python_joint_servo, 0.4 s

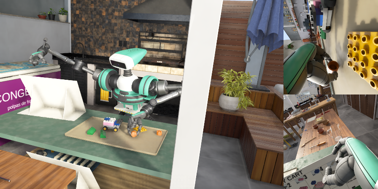R joints -16 108 55 68 136 -67 29, 580 -421 339, 20 80 -57, 97 -25 -1, 22, tips 16 21 106, 17 73 107, 6 44 74, -10 40 66, -22 39 59. L joints 49 107 -47 131 49 -22 -9, 520 365 28, 62 41 -67, -56 83 -2, 15, tips 15 -26 124, 15 -68 125, 7 -45 63, -10 -43 56, -22 -42 51. Torso joints 151. Base. Camera 1514 989 568, -83 -49 -25, -52 85 7
right.servo_j([-0.278, 1.890, 0.958, 1.187, 2.375, -1.172, 0.498])
right.gripper.move(0.022)
right.move_thumb(0.016, 0.021, 0.106)
right.move_index(0.017, 0.073, 0.107)
right.move_middle(0.006, 0.044, 0.074)
right.move_ring(-0.010, 0.040, 0.066)
right.move_little(-0.022, 0.039, 0.059)
left.servo_j([0.858, 1.868, -0.813, 2.291, 0.858, -0.379, -0.154])
left.gripper.move(0.015)
left.move_thumb(0.015, -0.026, 0.124)
left.move_index(0.015, -0.068, 0.125)
left.move_middle(0.007, -0.045, 0.063)
left.move_ring(-0.010, -0.043, 0.056)
left.move_little(-0.022, -0.042, 0.051)
torso.move(0.151)
base.move(0.000, 0.000, 0.000)

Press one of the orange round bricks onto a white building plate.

right.servo_j([-0.281, 1.892, 0.958, 1.185, 2.377, -1.171, 0.498])
right.gripper.move(0.023)
right.move_little(-0.021, 0.039, 0.059)
left.servo_j([0.859, 1.853, -0.833, 2.283, 0.825, -0.376, -0.138])
left.gripper.move(0.000)
left.move_thumb(0.016, -0.038, 0.121)
left.move_index(0.016, -0.056, 0.122)
left.move_middle(0.007, -0.044, 0.064)
left.move_ring(-0.010, -0.044, 0.056)
left.move_little(-0.022, -0.041, 0.051)
